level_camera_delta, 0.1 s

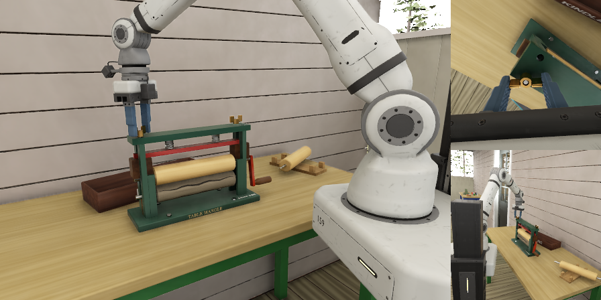R -218 134 767, 0 100 0, 37 0 93, 44. Base. Camera 390, -1 24 97, 100 2 0

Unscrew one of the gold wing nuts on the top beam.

R500499500500500500490
